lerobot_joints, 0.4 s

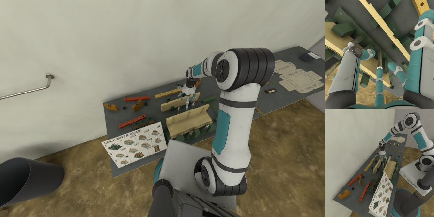R joints -19 35 104 0 42 78, 563 178 225, 0 0 -100, 52 -86 0, 46, tips 0 -31 147, 111 -35 131, 18 25 147, -18 25 147, -110 -36 131. Torso joints 820. Base. Camera 7 207 949, 48 14 -86, 29 -96 0
{"j1.pos": -19.3, "j2.pos": 34.8, "j3.pos": 103.6, "j4.pos": 0.2, "j5.pos": 41.6, "j6.pos": 78.1, "grip.pos": 29, "thumb_x.pos": 0.0, "thumb_y.pos": -31.1, "thumb_z.pos": 146.6, "index_x.pos": 110.6, "index_y.pos": -35.5, "index_z.pos": 131.4, "middle_x.pos": 17.9, "middle_y.pos": 25.1, "middle_z.pos": 147.0, "ring_x.pos": -18.3, "ring_y.pos": 24.6, "ring_z.pos": 146.6, "little_x.pos": -110.4, "little_y.pos": -35.9, "little_z.pos": 131.4, "t1.pos": 819.7, "forward.pos": 0.0, "left.pos": 0.0, "turn_left.pos": 0.0}

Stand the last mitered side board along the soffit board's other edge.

{"j1.pos": -20.1, "j2.pos": 39.5, "j3.pos": 96.9, "j4.pos": 0.0, "j5.pos": 43.5, "j6.pos": 110.1, "grip.pos": 29, "thumb_x.pos": 0.0, "thumb_y.pos": -31.4, "thumb_z.pos": 146.6, "index_x.pos": 113.9, "index_y.pos": -36.5, "index_z.pos": 127.9, "middle_x.pos": 17.9, "middle_y.pos": 25.2, "middle_z.pos": 147.0, "ring_x.pos": -17.8, "ring_y.pos": 24.2, "ring_z.pos": 146.5, "little_x.pos": -113.9, "little_y.pos": -36.9, "little_z.pos": 127.9, "t1.pos": 819.7, "forward.pos": 0.0, "left.pos": 0.0, "turn_left.pos": 0.0}
